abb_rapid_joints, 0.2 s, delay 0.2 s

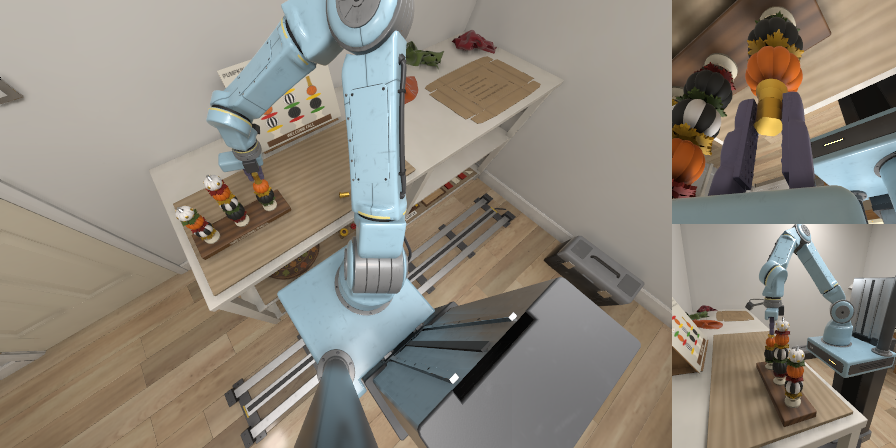R joints 36 35 64 120 -58 59 -121, 465 81 193, 0 0 -100, -37 -93 0, 18. Torso joints 555. Camera -8 148 702, 37 -27 -89, -58 -81 0
MoveAbsJ [36.2,35.4,64.1,120.3,-57.9,59.4,-121.4], vmax, fine, tool0;
g_MoveTo 18.1;
Set_torso [554.8];

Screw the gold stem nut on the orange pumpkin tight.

MoveAbsJ [32.8,31.8,58.7,120.9,-52.1,55.6,-89.7], vmax, fine, tool0;
g_MoveTo 9.7;
